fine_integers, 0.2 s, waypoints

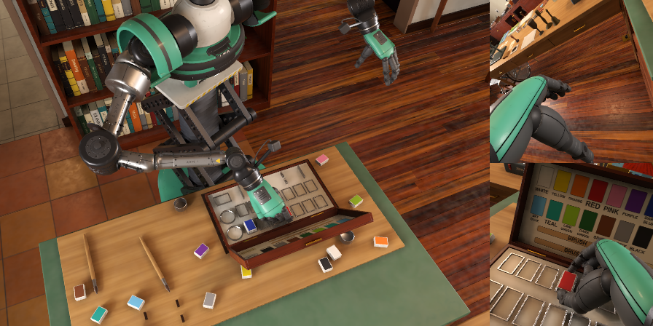R 547 -186 37, 21 42 -88, 92 -40 4, 20, tips 17 21 124, 15 66 125, 6 45 63, -10 43 56, -22 42 51. L 448 342 149, 1 0 -100, -100 -1 -1, 96, tips 15 12 123, 21 -106 124, 4 -106 125, -13 -107 122, -28 -104 102. Base. Camera 903 -722 1075, -42 44 -79, 72 69 0
54715,-18563,3723,-23678,-15690,-6143,1954,1665,2131,12399,1488,6637,12500,643,4533,6274,-1050,4300,5567,-2219,4200,5053,44829,34210,14889,-22215,22094,-43,9600,1506,1199,12309,2107,-10569,12422,399,-10623,12529,-1252,-10687,12155,-2813,-10441,10220,0,0,0

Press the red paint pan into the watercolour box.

54728,-18566,4372,-23762,-15619,-6047,2043,1686,2116,12379,1491,6787,12496,643,4459,6342,-1072,4328,5559,-2178,4200,5041,44850,34215,14893,-22220,22221,2,9600,1506,1199,12309,2107,-10569,12422,399,-10623,12529,-1252,-10687,12155,-2813,-10441,10220,-1,-2,-1
